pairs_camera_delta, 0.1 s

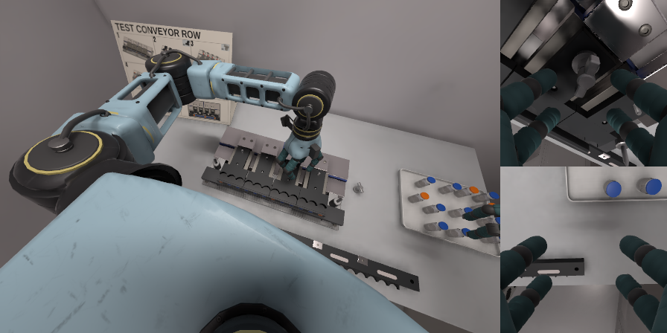R 485 130 330, 0 44 90, 94 30 -15, 56, tips 19 -36 131, 19 36 131, -19 36 131, -19 -36 131. L 136 2 482, 9 59 80, 90 -39 19, 41, tips 19 28 131, 19 -29 131, -19 -28 131, -19 28 131. Base. Camera 549, 0 -44 -90

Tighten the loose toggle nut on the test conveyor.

R: position x=+0 y=+0 z=+0 grip=+1 thumb thumb_x=+0 thumb_y=+0 thumb_z=+0 index index_x=+0 index_y=+1 index_z=+0 middle middle_x=+0 middle_y=+0 middle_z=+0 ring ring_x=+0 ring_y=-1 ring_z=+0 | L: position x=-8 y=+3 z=-3 grip=+1 thumb thumb_x=+0 thumb_y=+0 thumb_z=+0 index index_x=+0 index_y=+0 index_z=+0 middle middle_x=+0 middle_y=+0 middle_z=+0 ring ring_x=+0 ring_y=+0 ring_z=+0 | base forward=+0 left=+0 turn_left=+0.0
